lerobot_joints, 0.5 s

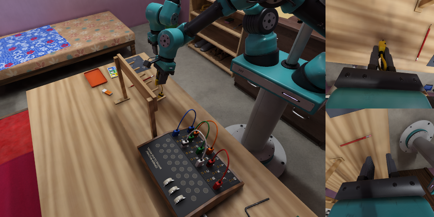R joints 15 23 118 -33 38 -73, 502 -450 160, 1 0 -100, -99 12 -1, 32. L joints -44 65 82 -41 41 67, 627 -266 133, 30 -2 -95, -12 -99 -1, 11. Camera 1038 348 689, -39 -59 -71, -80 60 -5
{"right_j1.pos": 15.1, "right_j2.pos": 23.0, "right_j3.pos": 118.2, "right_j4.pos": -32.6, "right_j5.pos": 37.6, "right_j6.pos": -72.6, "right_grip.pos": 34, "left_j1.pos": -44.4, "left_j2.pos": 65.1, "left_j3.pos": 81.6, "left_j4.pos": -40.8, "left_j5.pos": 40.9, "left_j6.pos": 67.4, "left_grip.pos": 12}

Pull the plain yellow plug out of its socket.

{"right_j1.pos": 15.1, "right_j2.pos": 23.0, "right_j3.pos": 118.2, "right_j4.pos": -32.6, "right_j5.pos": 37.6, "right_j6.pos": -72.6, "right_grip.pos": 34, "left_j1.pos": -39.9, "left_j2.pos": 67.5, "left_j3.pos": 89.3, "left_j4.pos": -58.5, "left_j5.pos": 47.1, "left_j6.pos": 76.9, "left_grip.pos": 0}
